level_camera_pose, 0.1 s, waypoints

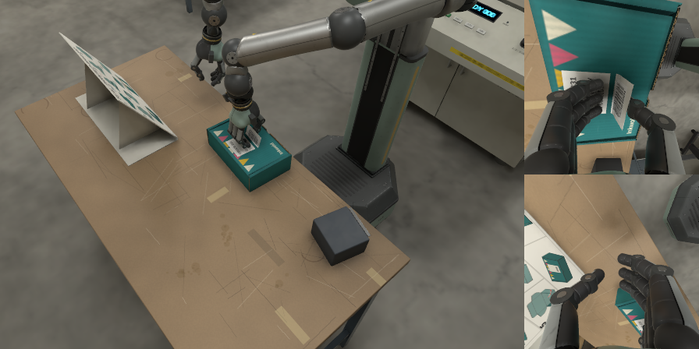R -177 897 1111, -18 98 -1, 98 18 11, 20, tips 0 -20 145, 23 18 146, 0 18 146, -23 18 147. L -34 959 897, 11 99 7, 80 -13 58, 26, tips 0 23 145, 23 -21 146, 0 -21 146, -23 -21 146. Base. Camera 1053, 1 79 61, 100 -1 0
R456724528482598499598518511020t500500500i500500500m500500500r500500500 L492740474511599507580487558026t500500500i500500500m500500500r500500500 B500500500

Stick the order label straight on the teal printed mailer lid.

R456724528482598499598518511021i500499500m500499500 L492740474511599507580487558027t500501500m500499500r500499500
